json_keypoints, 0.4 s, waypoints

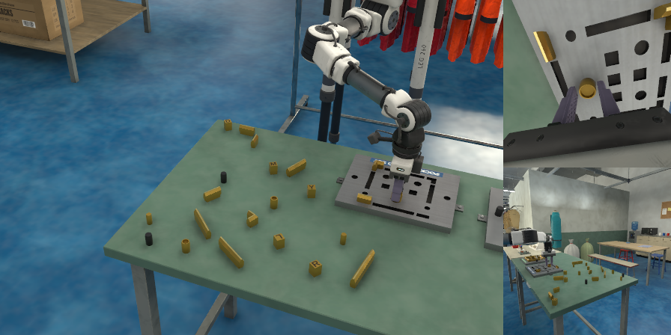R 814 158 43, 0 -1 -100, -100 7 0, 34. Base. Camera 2035 154 927, -78 -25 -57, -31 95 1
{"arm": {"points": [814.0, 159.0, 162.9, 841.0, 156.5, 42.9, 787.3, 160.1, 42.8]}, "base": [0.0, 0.0, 0.000]}

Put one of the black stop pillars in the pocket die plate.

{"arm": {"points": [820.5, 92.7, 200.0, 848.7, 89.9, 80.0, 792.0, 94.0, 80.1]}, "base": [0.0, 0.1, 0.000]}
